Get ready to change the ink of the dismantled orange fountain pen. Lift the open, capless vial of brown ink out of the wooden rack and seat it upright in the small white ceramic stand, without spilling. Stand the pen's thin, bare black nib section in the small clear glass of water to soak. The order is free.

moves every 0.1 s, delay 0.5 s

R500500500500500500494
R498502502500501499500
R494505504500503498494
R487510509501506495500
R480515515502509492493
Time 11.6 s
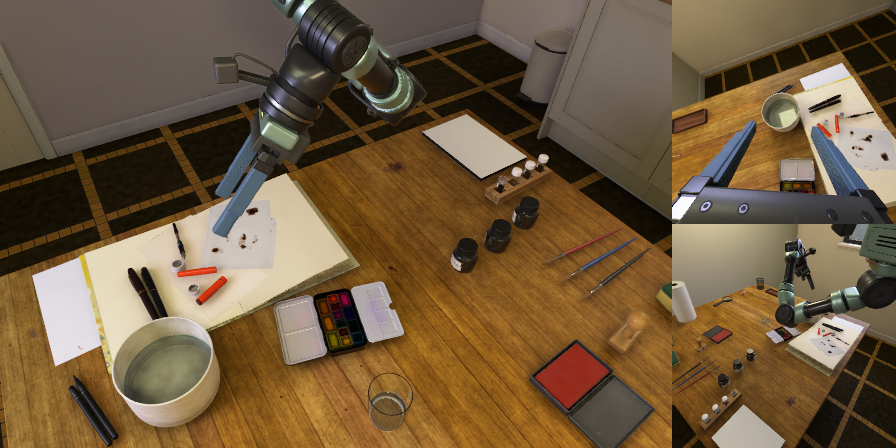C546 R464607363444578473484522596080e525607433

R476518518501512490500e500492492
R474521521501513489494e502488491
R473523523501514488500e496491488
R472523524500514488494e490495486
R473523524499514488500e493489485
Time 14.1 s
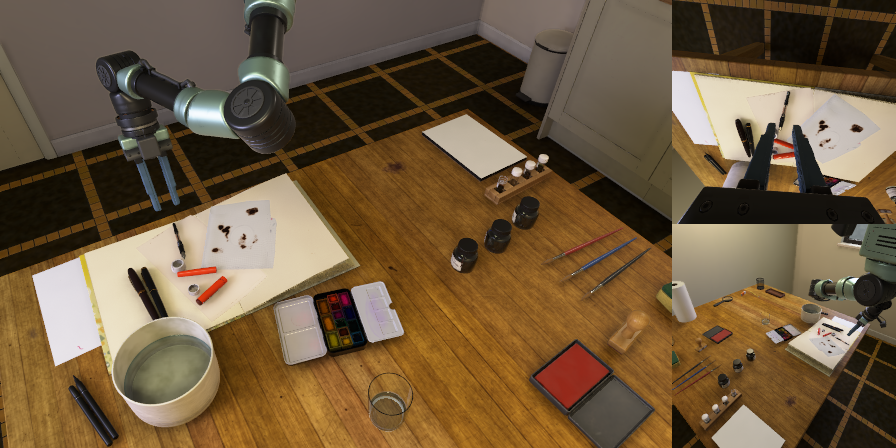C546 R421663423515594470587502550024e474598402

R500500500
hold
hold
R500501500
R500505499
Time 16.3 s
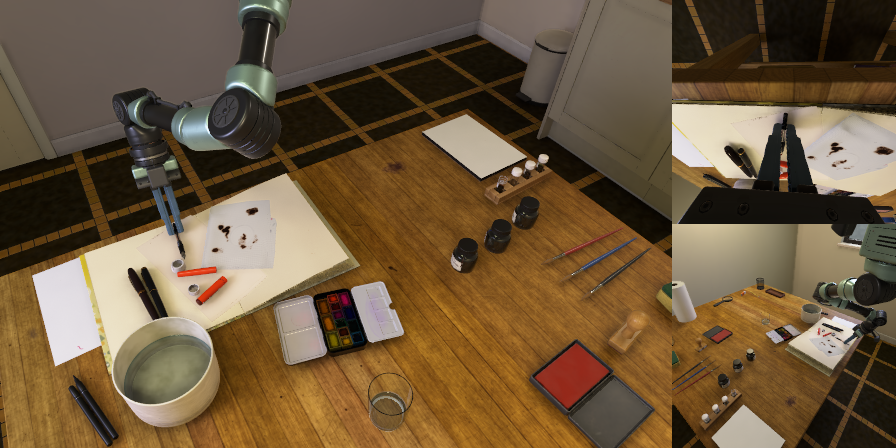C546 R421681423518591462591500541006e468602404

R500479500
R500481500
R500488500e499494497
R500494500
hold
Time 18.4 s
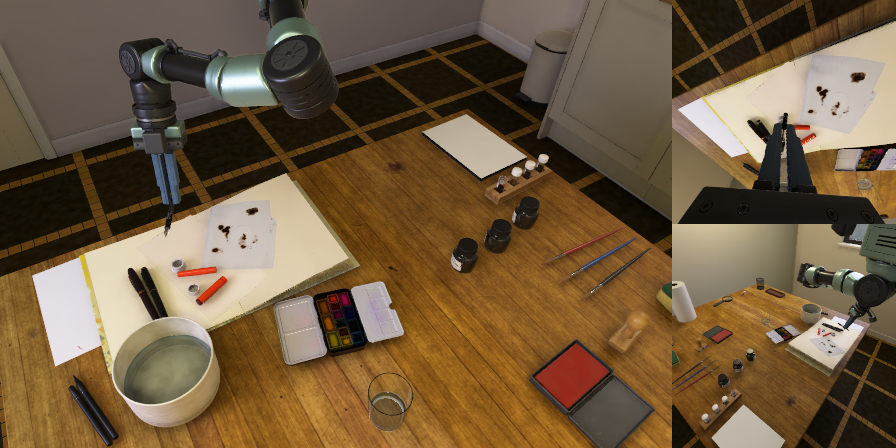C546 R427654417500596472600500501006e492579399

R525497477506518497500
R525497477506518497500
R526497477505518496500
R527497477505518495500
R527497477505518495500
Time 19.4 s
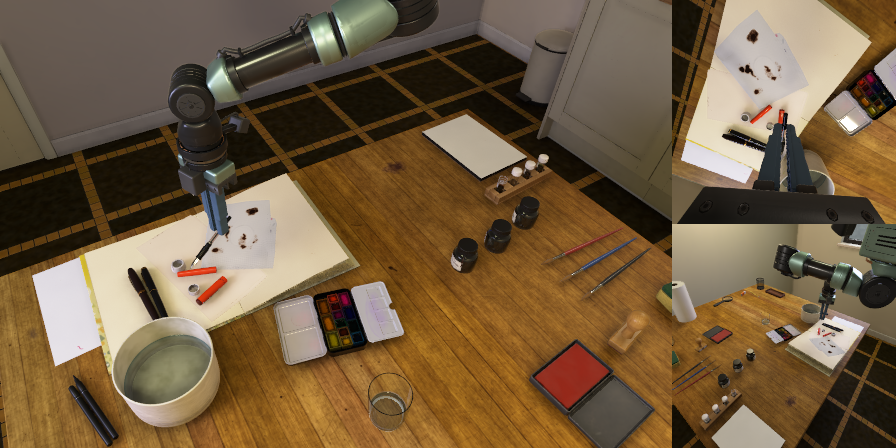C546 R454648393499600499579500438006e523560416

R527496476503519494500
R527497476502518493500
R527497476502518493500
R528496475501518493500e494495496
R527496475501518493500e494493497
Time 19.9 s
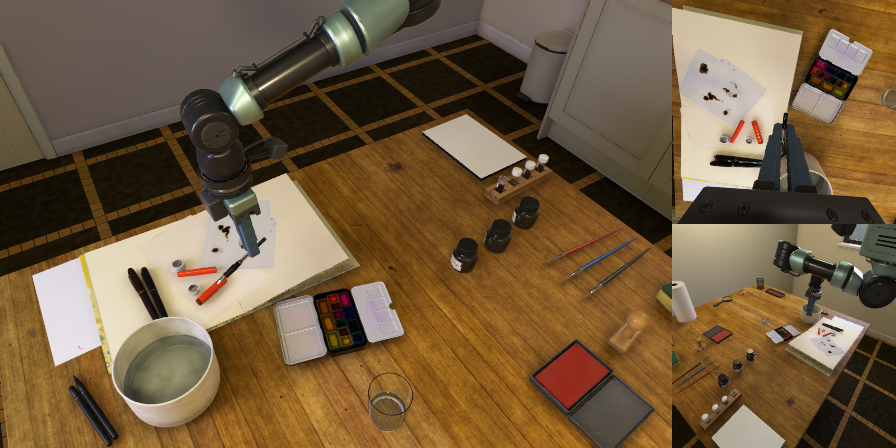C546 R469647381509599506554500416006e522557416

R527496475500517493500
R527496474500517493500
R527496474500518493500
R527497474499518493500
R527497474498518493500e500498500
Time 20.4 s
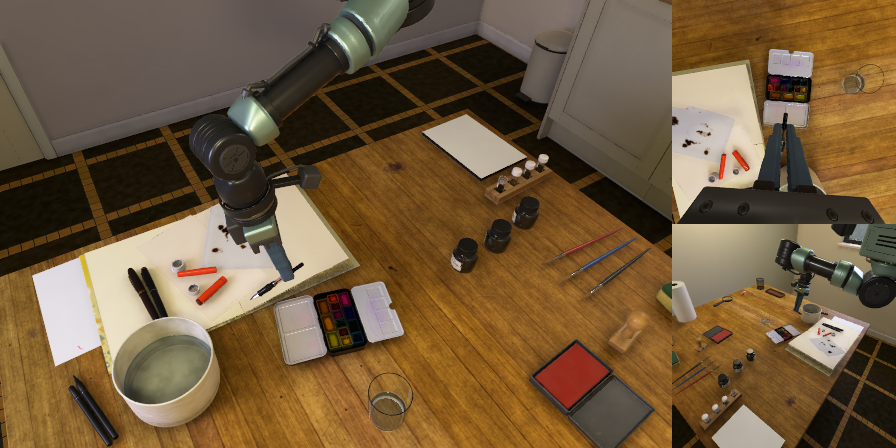C546 R485645367524597505521500402006e520556414

R527496474498518493500e500495501
R526496474498518494500
R525496474497518494500
R526498474497517494500
R524500474497517494500
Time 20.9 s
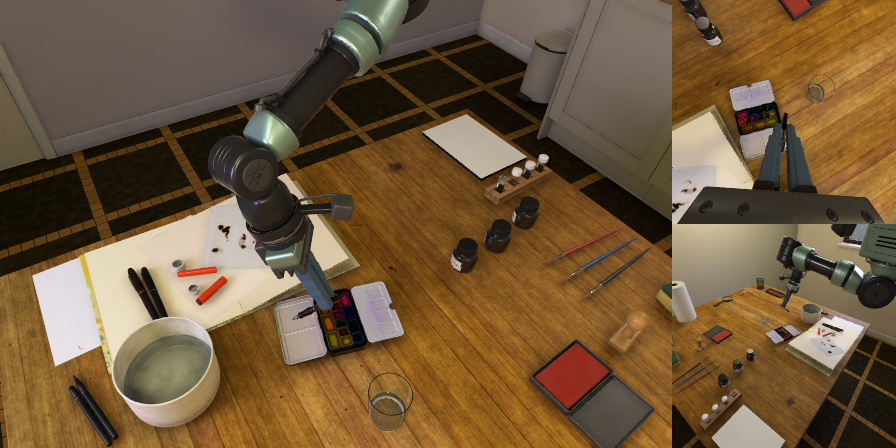C546 R498643355535594497491500400006e518556413

R523501474496518494500e505501504
R522504476496517495500
R520507479496516495500
R513508485496512497500
R507506491497507498500
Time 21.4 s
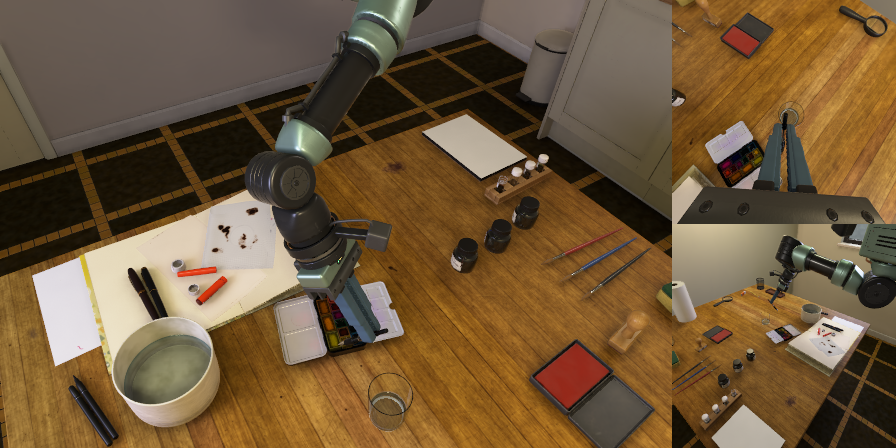C546 R515641339543588478455500411006e520555414

R503504496
R501501499500501500500
hold
hold
hold
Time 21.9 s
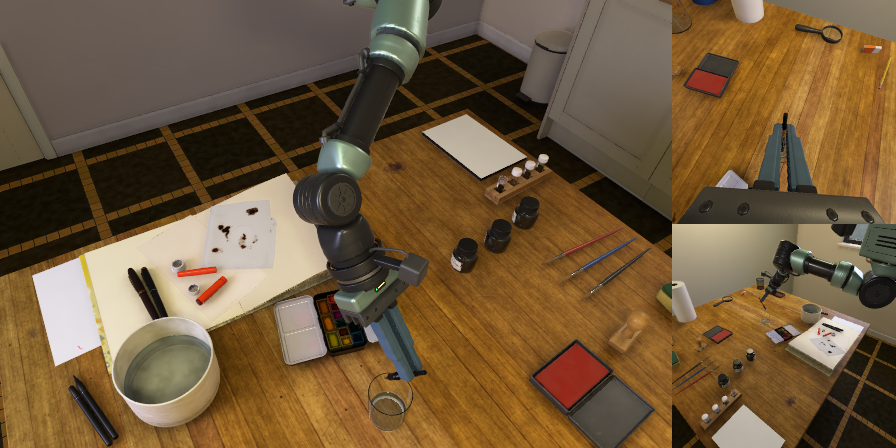C546 R526643327542582460431500428006e523558416

R499505500
R498510501
R498518502
R497524503
R496528504499500499500
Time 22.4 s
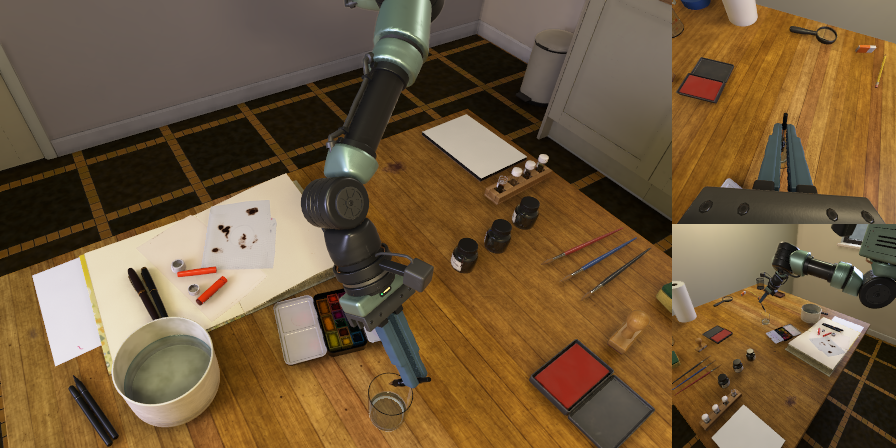C546 R527644326541581458429500430006e523559416

R496529504e496515496
R496525503e495512495
R497519502
R499514502
R499508502e502511502
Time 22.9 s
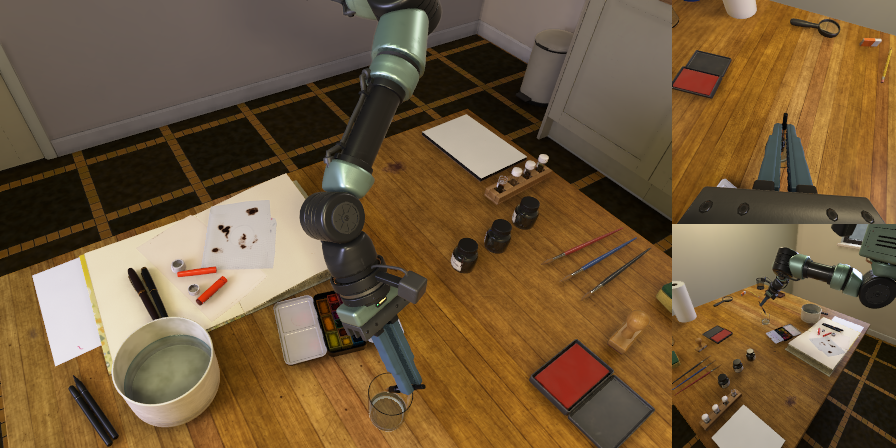C546 R526652327541581458429500430006e523564415

R499504501e502507502
hold
hold
hold
R500500500500500500509
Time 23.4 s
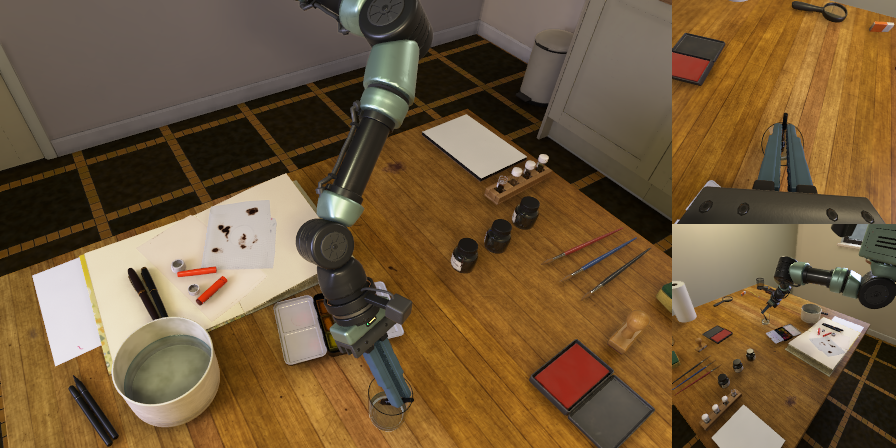C546 R524664328542580458429500430006e521571413

hold
hold
hold
hold
hold
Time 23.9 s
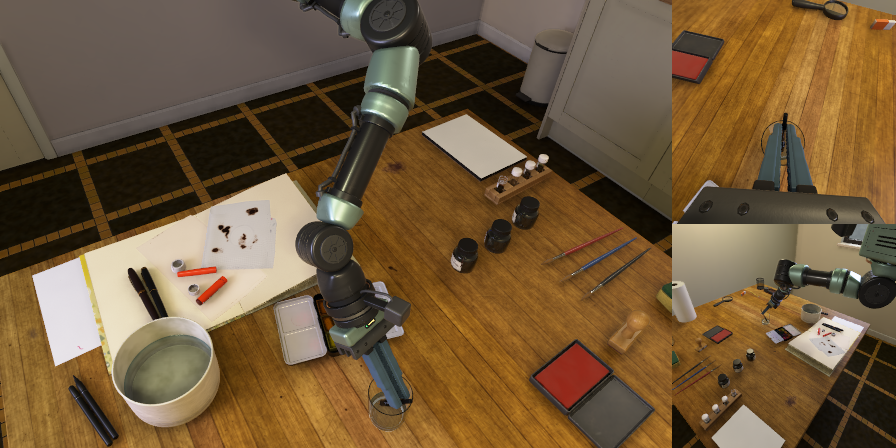C546 R524665328542580457429500430006e521572414

R499494501
R498486503
R498475509500498500500
R501469517500496500506
R511475530499490499500
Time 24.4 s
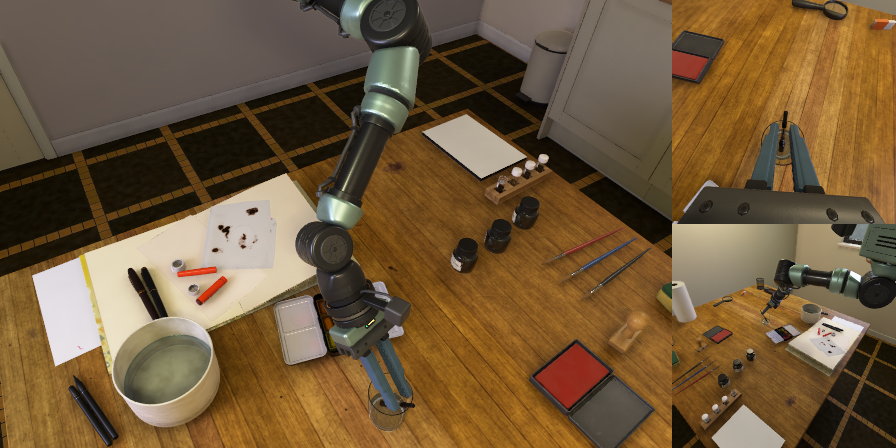C546 R524665328542580457429500430015e521572414

R521487541499485498512
R526496545499483498500e515488518
R529500545499482498500
R529502546499481498500
R528502546499481498500
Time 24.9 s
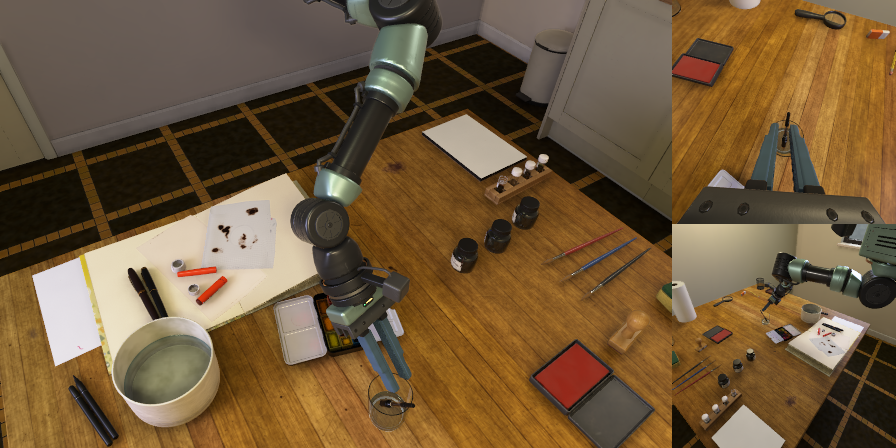C546 R523655333543580458431500428015e525565417

R528502546500482498500
R528502546500482497500e511497518
R528502547500481497500e509497516
R527502547500482498500
R527502547500482498500
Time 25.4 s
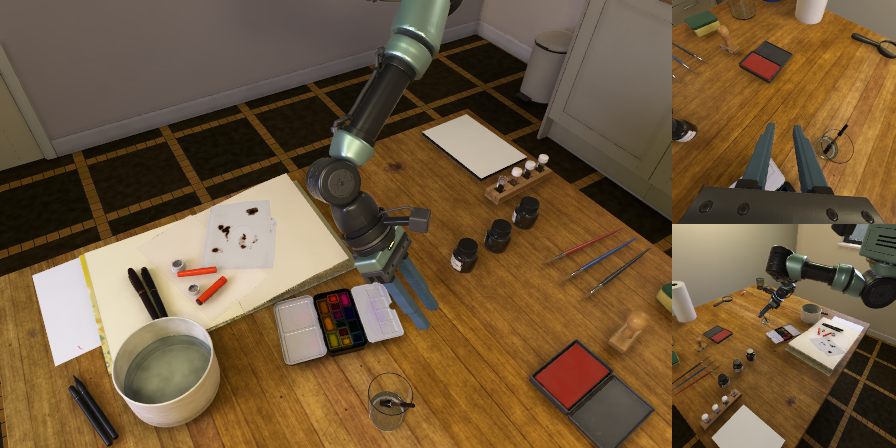C546 R537652357557577472457500410027e533560427

R527501547500482497500
R526502546501482497500
R526502546501481498500
R526501547501481498500
R526501547501482497500e509507529
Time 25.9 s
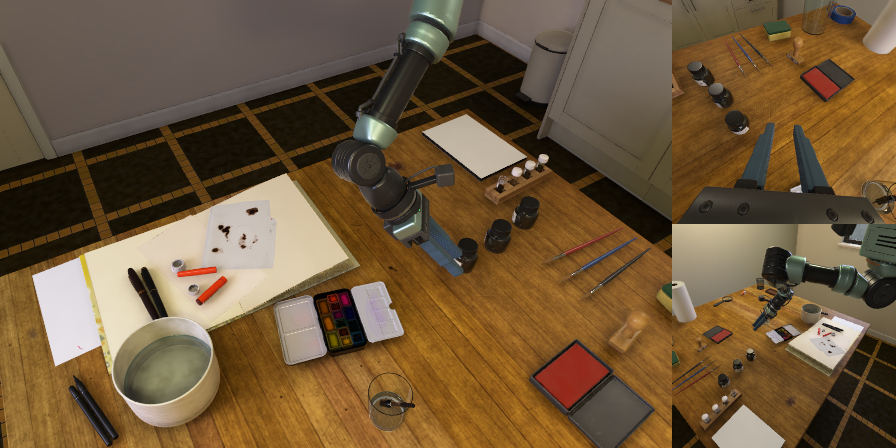C546 R552653383567574493490500400027e539558438

R526502547501482497500e508509529
R525502546501482498500
R525502546501482498500
R524503545502482498500
R522507542502482498500e503517523
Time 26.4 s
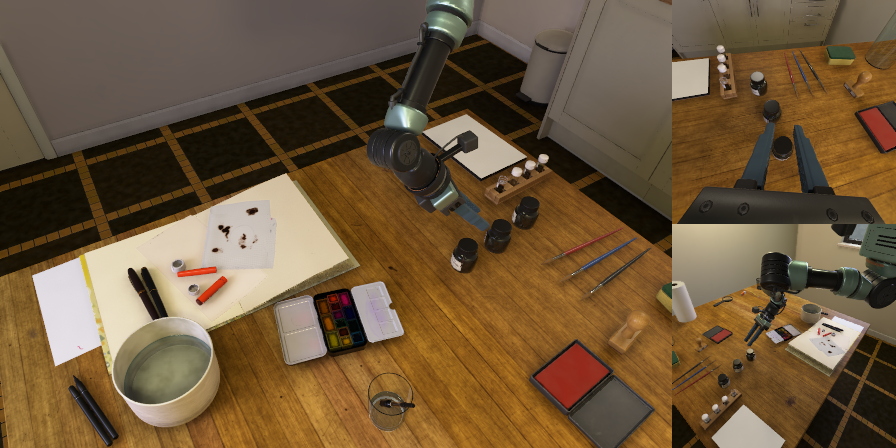C546 R567654409568571518526500403027e544559451

R520512538502482498500e502522519
R515518531502484498500
R511521521501486498500
R506518512501490498500
R502513506501495499500
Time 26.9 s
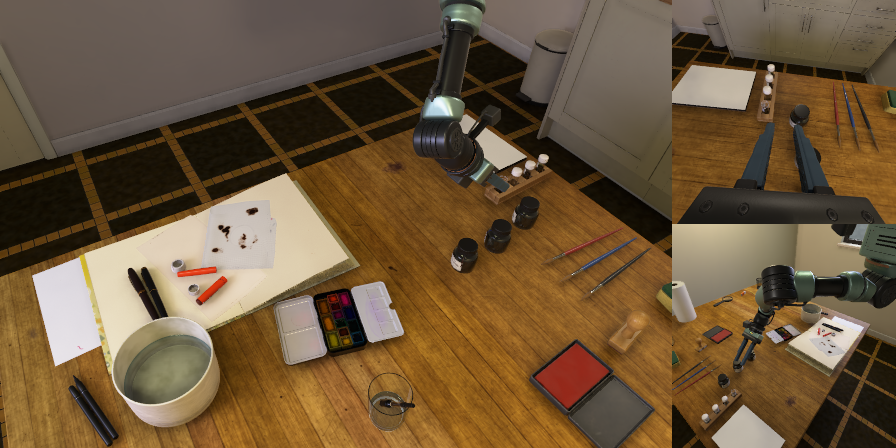C546 R580655435560568542557500418027e547562465

R501506502500498500500
R501502500
R500501499500500500500
hold
hold
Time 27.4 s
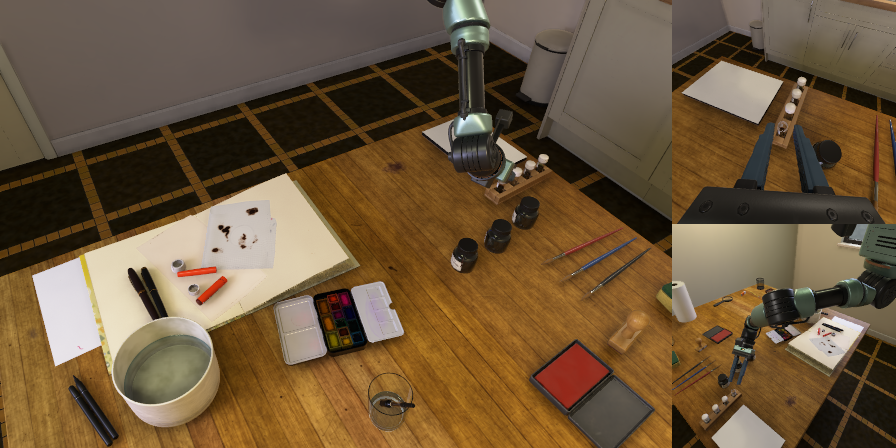C546 R588664450548565560578500437027e547574469

hold
R502505503
R504510505e499511504
R506514507e498517508
R507516508e498516505
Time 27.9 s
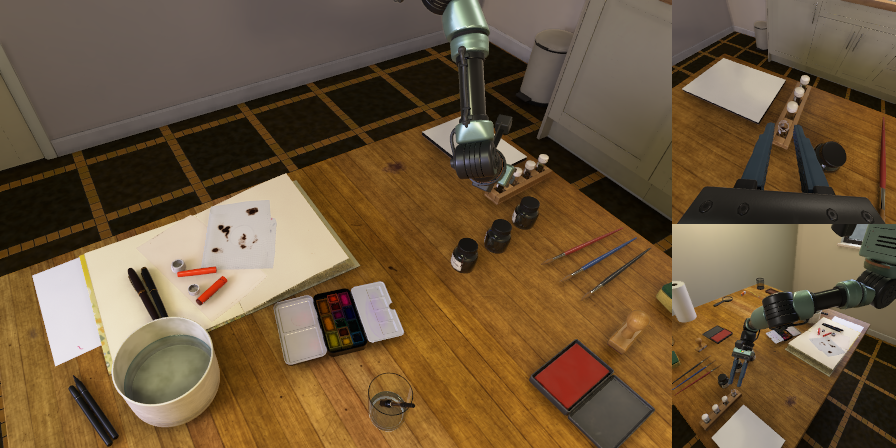C546 R588666451547564561579500439027e547576468

R506514507e498512504
R505510505e498510504
R502505503e498508505
Re499503503
R500500500
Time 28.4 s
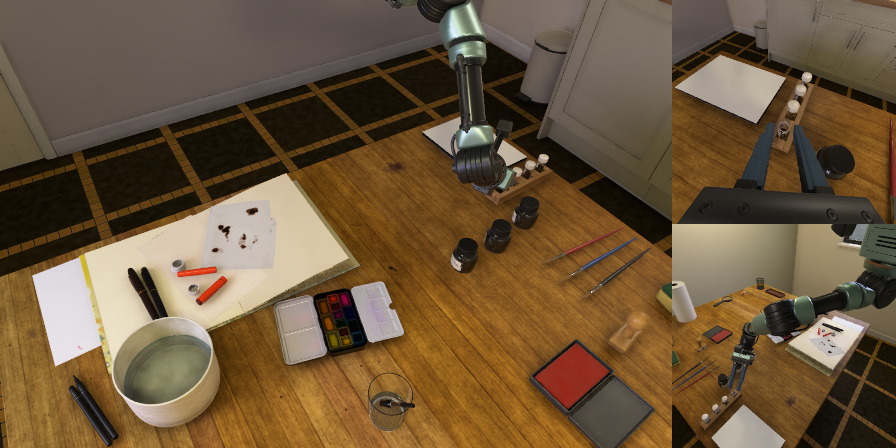C546 R590671453547564561579500439027e547580470

R500500500500500500487
R500500500
hold
hold
hold
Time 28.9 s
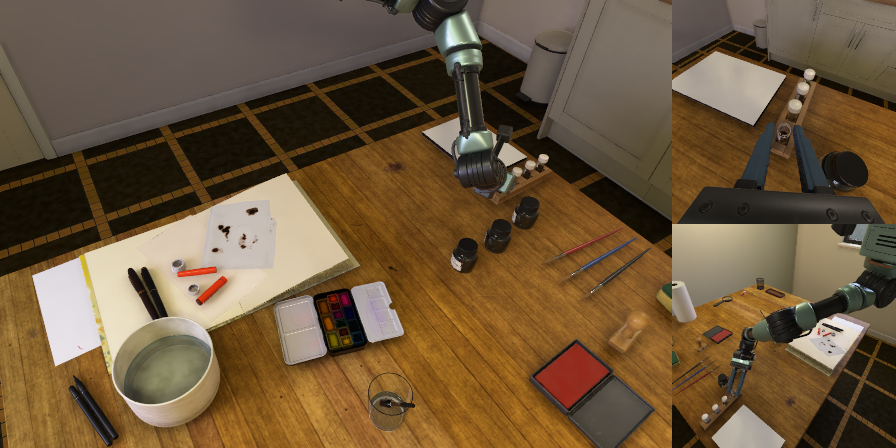C546 R591674455547564561579500439027e546585472

R500500500500500500497
hold
hold
R500495500
R500490500
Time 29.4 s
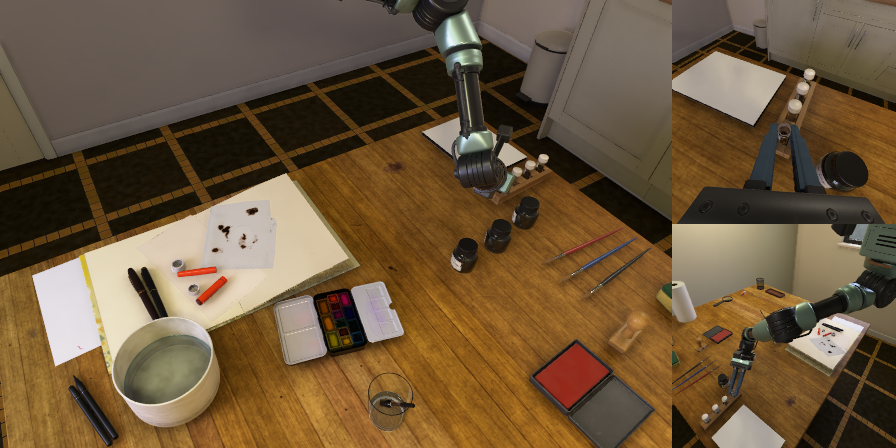C546 R591674455547564561579500439016e546585472

R500484500
R500481500
R501482500
R500487500
R500494500
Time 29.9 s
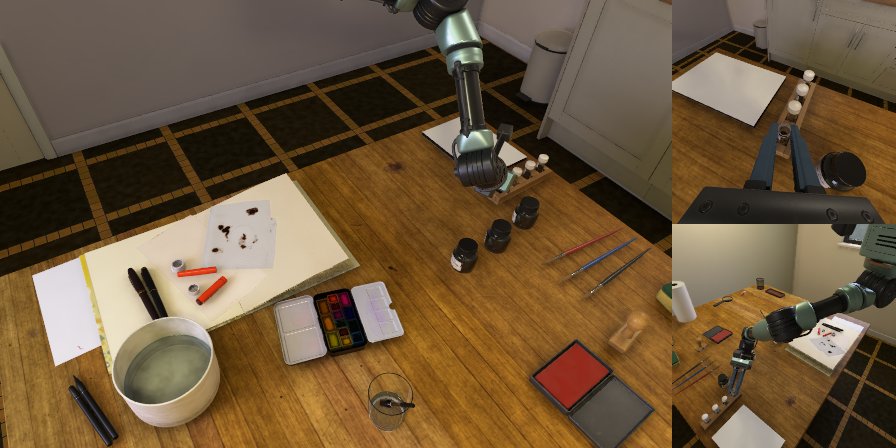C546 R591673455547564561579500439016e546584472

R500498500
hold
R500500500
R500499500
R500496500500502500500
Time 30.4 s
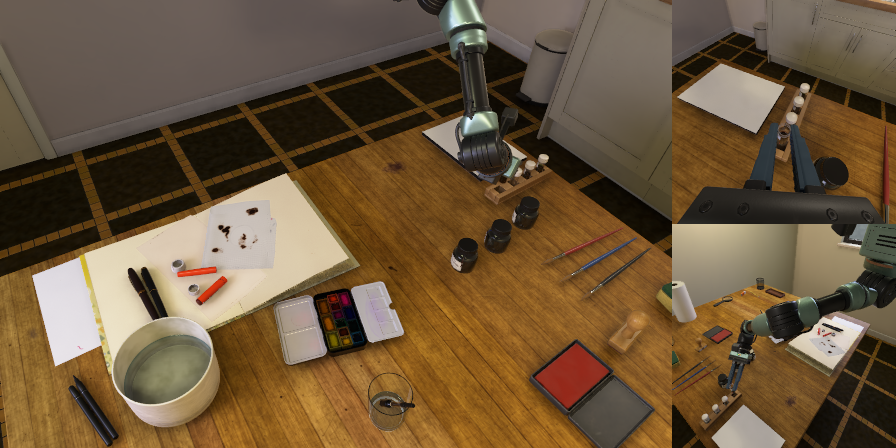C546 R591665455547564561579500439016e547579475

R499490499500504500500
R496482496500507500500e501482507
R493476491500511500500e501476508
R487477482500515500500e501478504
R481481472500517500500
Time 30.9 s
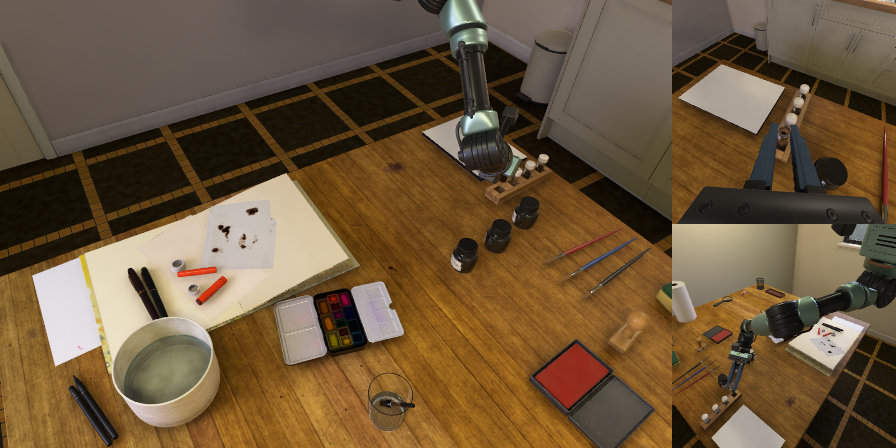C546 R591664455547564561579500439016e547578475

R475488463500518500500
R472496457500519500500
R470500454500519500500
R468502454500518500500
R468502453500518500500
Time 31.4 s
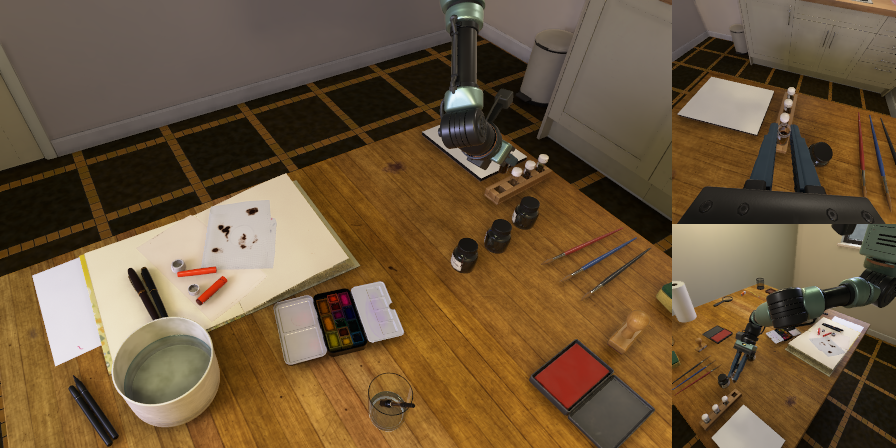C546 R588655451557564551567500426016e547569478

R468502453500519500500e496503466
R467502453500519500500
R467502454500519500500
R466502457500519500500
R465502460500519500500
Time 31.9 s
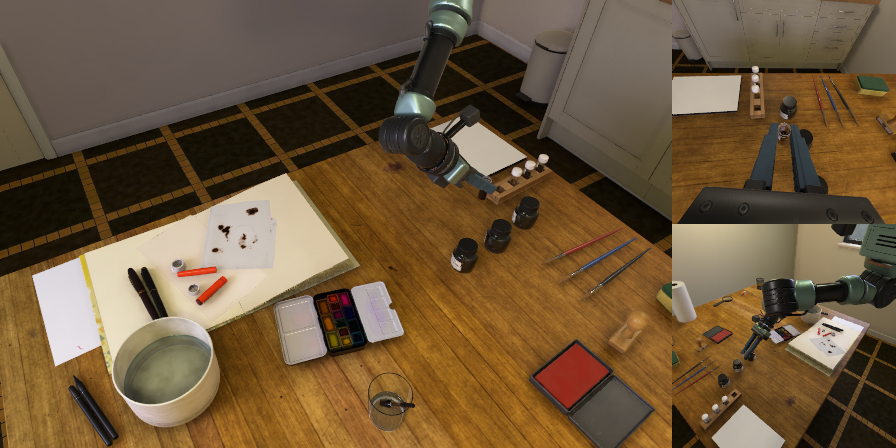C546 R571652424572564526534500406016e548568467

R463502463500519501500
R461502467500519501500
R461502471500519500500
R460502475500519500500
R458502479500519500500e488499478
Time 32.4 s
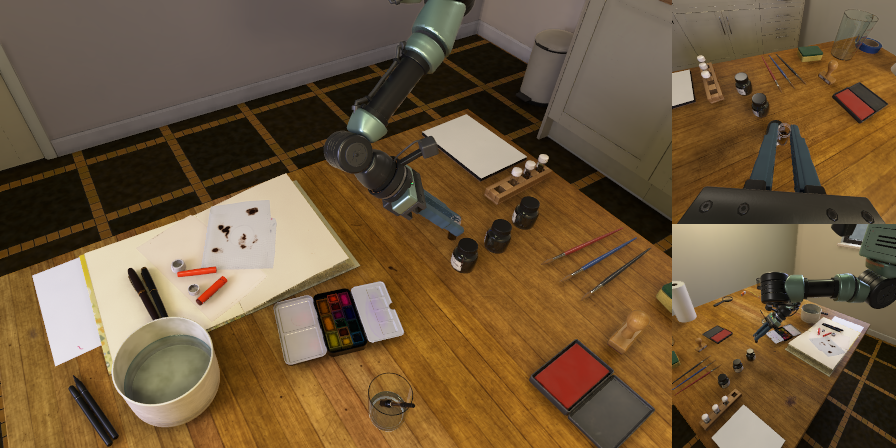C546 R552653399577564498498500400016e545570449

R456502482500519500500
R455502486499519500500
R454502491500519501500
R452502495500519501500
R451502499500519500500
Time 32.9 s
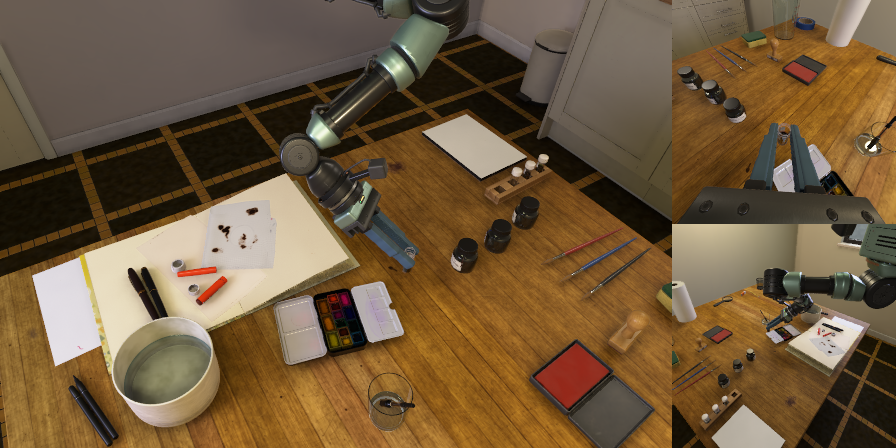C546 R531654382571564471462500407016e539572436

R450502503500519500500
R449502507500519500500
R449502511500519500500
R447502514500518500500
R447502517500518500500
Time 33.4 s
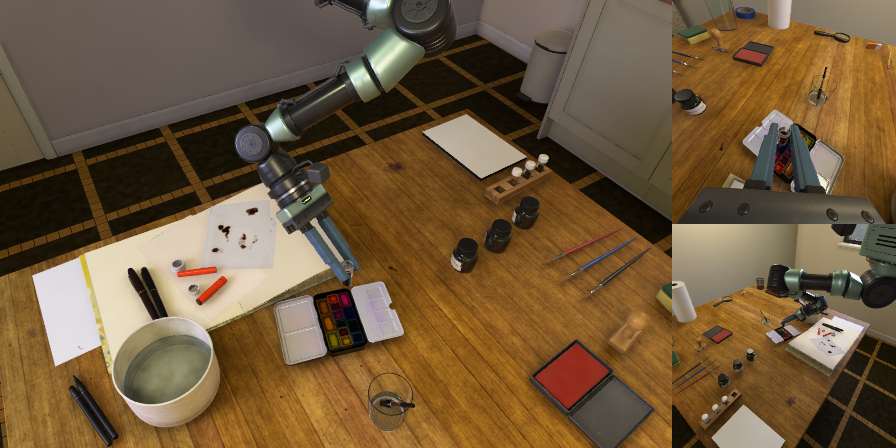C546 R505655376556564447431500427016e532573425

R446502519500519500500
R446502519500519500500
R445502519500519501500
R445502520500518501500
R447502520500518500500
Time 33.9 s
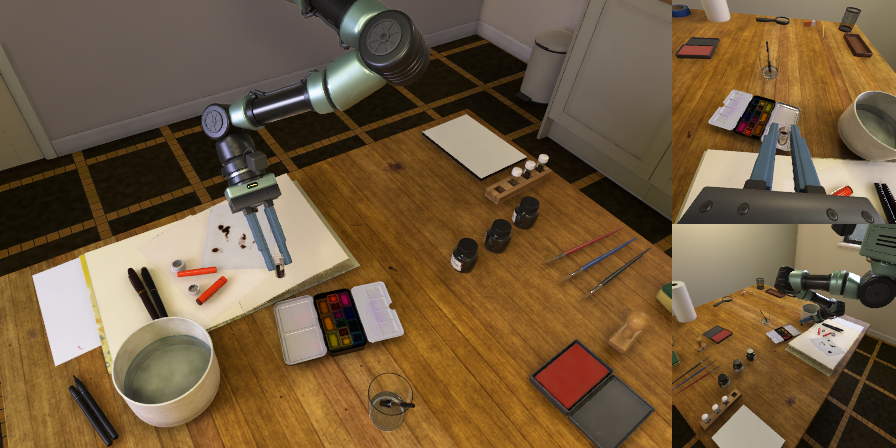C546 R475656382534564431410500456016e521579414

R450506519500518500500
R455511517500516500500e463510492
R468519512500511500500
R481524507500507500500
R491521503
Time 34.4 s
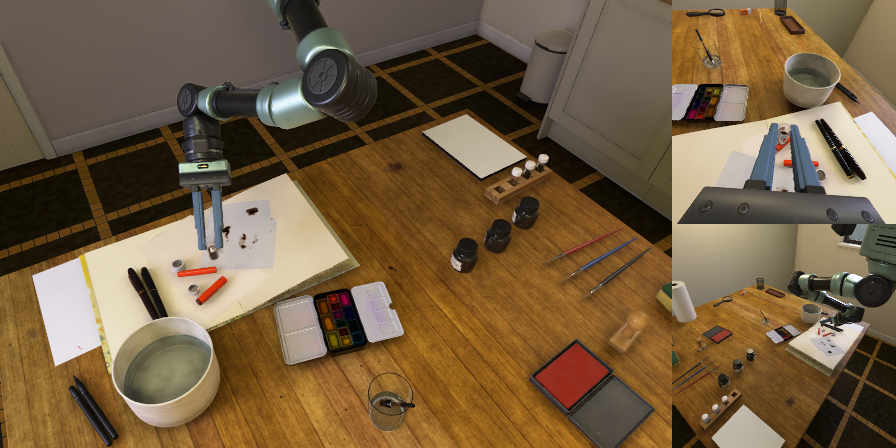C546 R445657392507564424400500491016e502587405

R497514501
R500507501
R500502500
hold
hold
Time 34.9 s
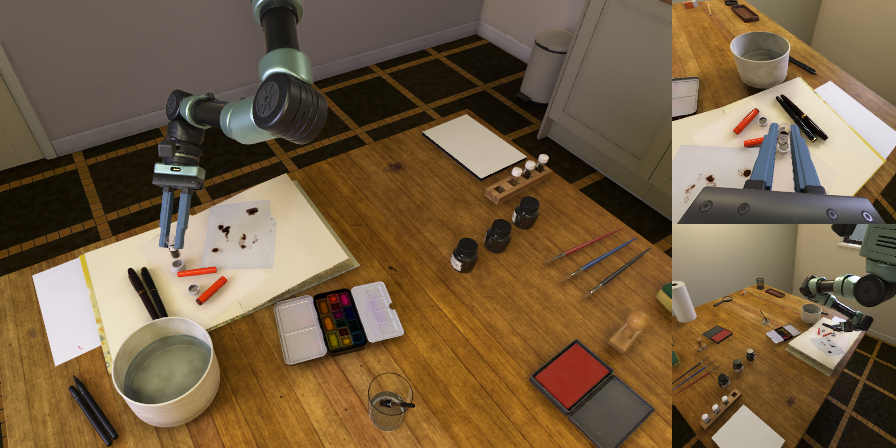C546 R427666399490564424401500513016e485594401

hold
hold
hold
hold
R500503500
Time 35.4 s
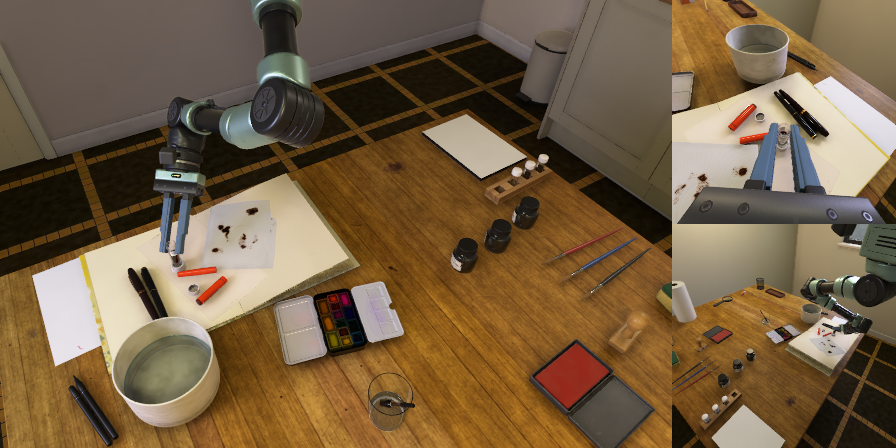C546 R426669399490564424401500513016e484596402

R500506501
R500505501
hold
R500501500
hold
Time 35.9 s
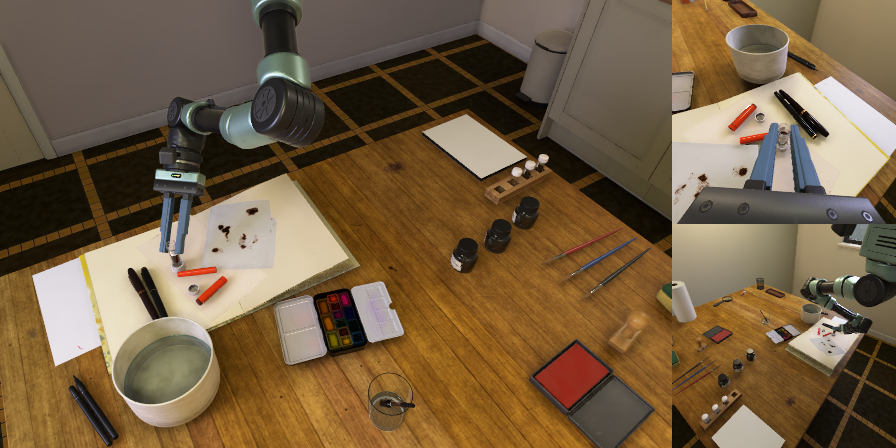C546 R427669399490564424401500513016e484596402

hold
hold
hold
R500501500
R500502500
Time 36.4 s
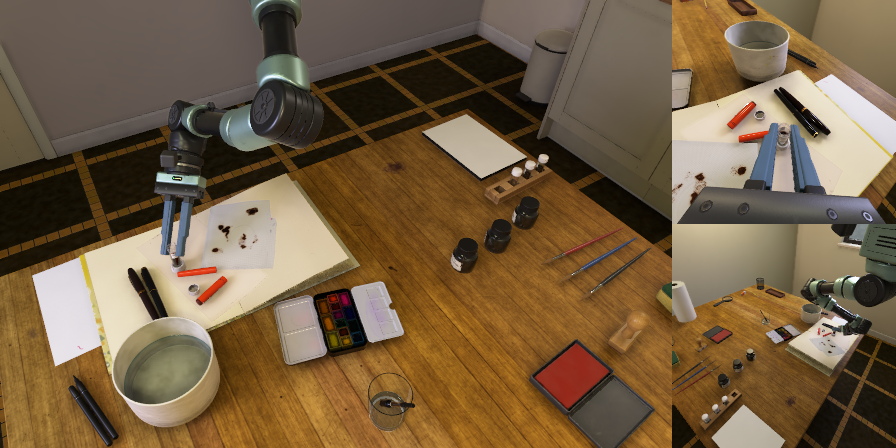C546 R426671399490564424401500513016e483597402

R499504500
R499505500
R500505500
R501504500
R500504500
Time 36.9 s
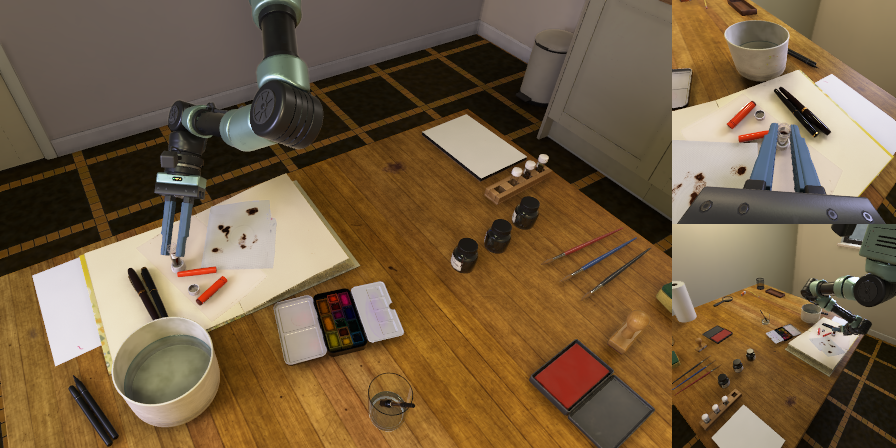C546 R426671399490564424401500513016e483597402

hold
hold
R500502500501500500517
hold
hold
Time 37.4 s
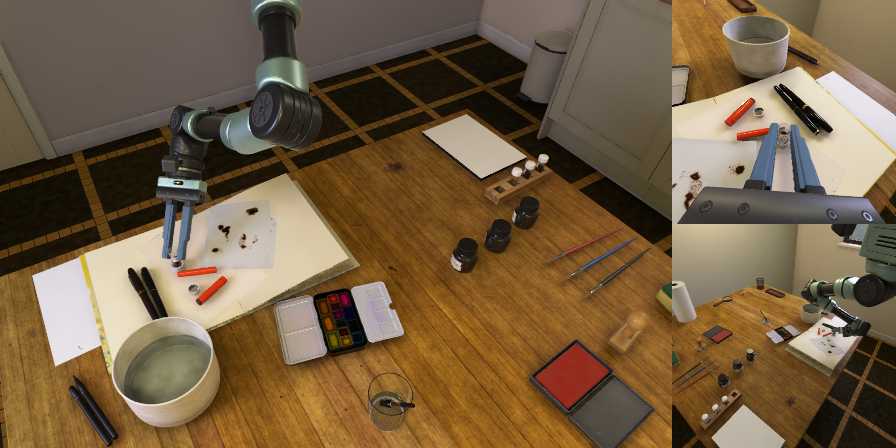C546 R426673399490564424401500513016e483599403

hold
R500499501
R500495503
R501490505
R502483509
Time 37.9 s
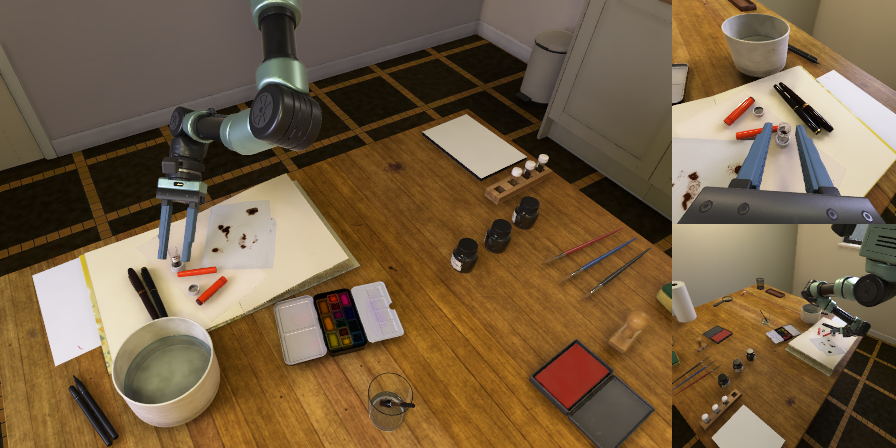C546 R426674399490564424401500513033e483599403

R502477514
R502473516
R502473516
R502478513
R502485511500501500500e465472488
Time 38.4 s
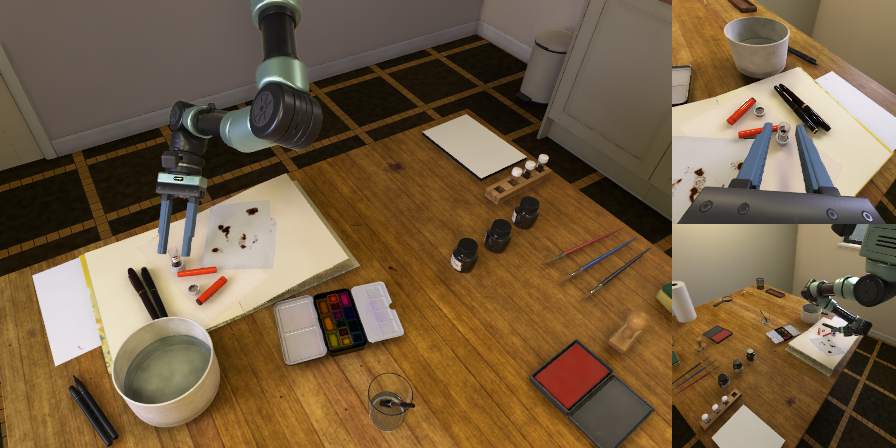C546 R427671401490564424401500513033e483598403

R501486509500500500500e444452483
R500485506e456462491
R501488506e469476499
R501492505e478483500
R500496502e488491501
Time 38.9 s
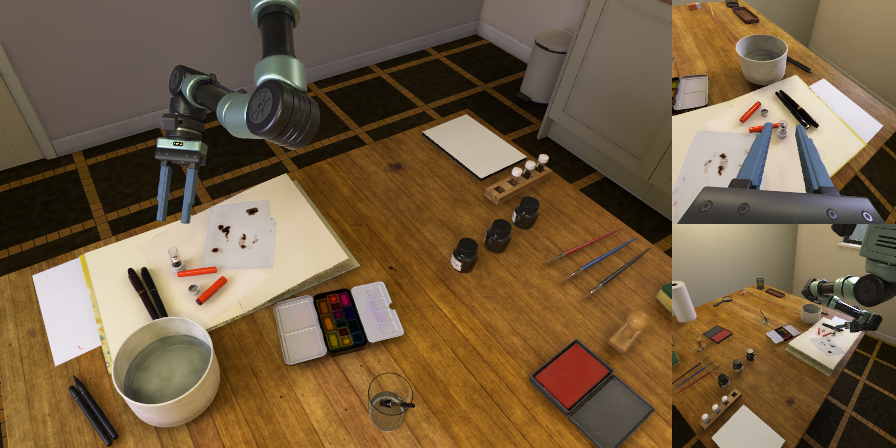C546 R428658409490565425401500513033e482597402

R500499500
hold
hold
R500500500
hold
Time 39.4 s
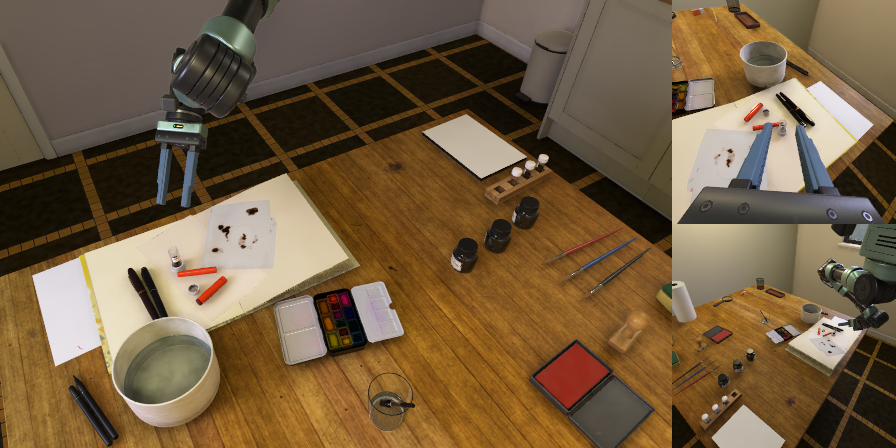C546 R428651413490564424401500513033e461579397

hold
hold
hold
hold
hold
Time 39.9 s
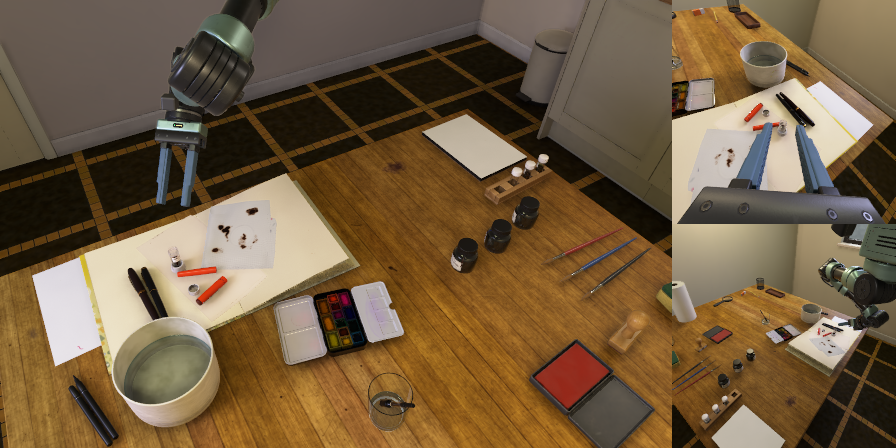C546 R428651413490565424401500513033e460579397

hold
hold
hold
hold
hold
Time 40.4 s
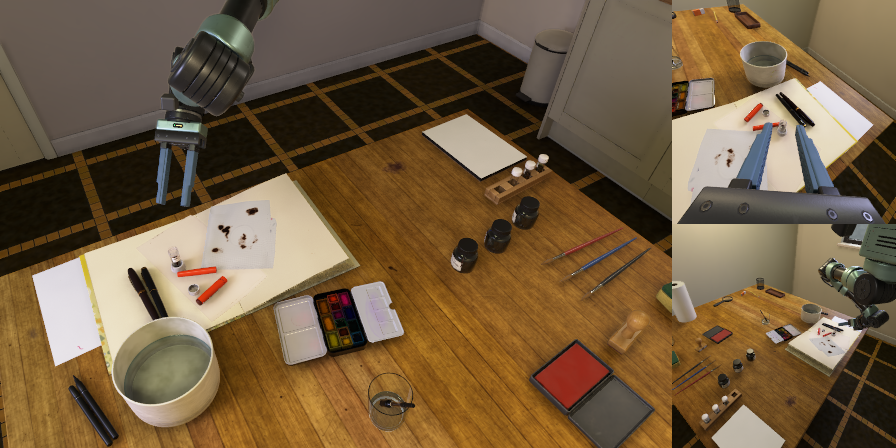C546 R428651413490565424401500513033e460579397

hold
hold
hold
hold
hold
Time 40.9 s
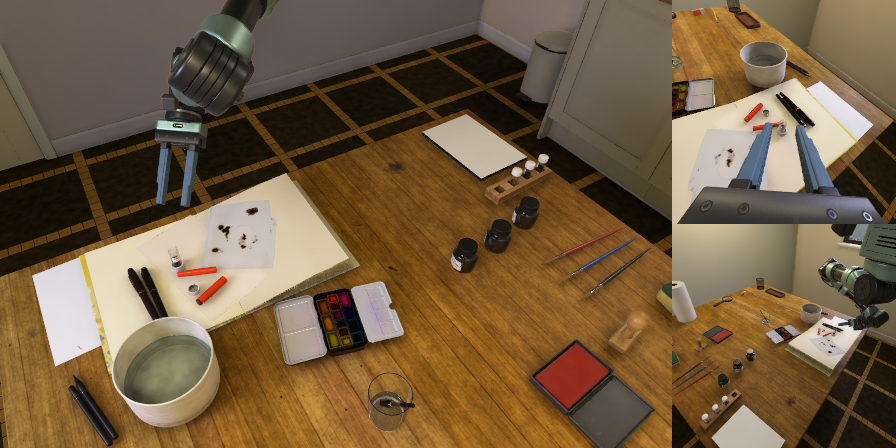C546 R428651413490565424401500513033e460579397

done
